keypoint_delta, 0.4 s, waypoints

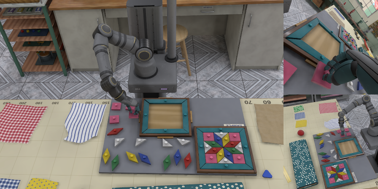R -126 1198 1069, 0 100 -1, 95 0 -30, 8, tips 12 29 105, 20 49 105, 5 50 105. Base. Camera 1270, -5 71 70, 100 7 0

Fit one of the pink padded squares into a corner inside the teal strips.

R666493543509500498494500502t501505498i499497499m500499499 B500500500
